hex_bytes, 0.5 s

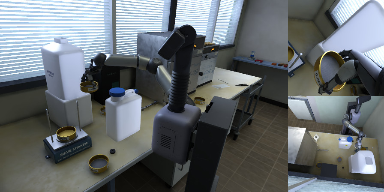R -308 409 1017, -2 100 2, -79 -3 62, 81, tips 13 -18 99, 18 96 100, 3 95 102, -11 92 101. Base. Camera 769, 2 41 91, 100 -5 0

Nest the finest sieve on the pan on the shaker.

8107F47F98008008000008008008008008008008008008008008008005E6AC8A28
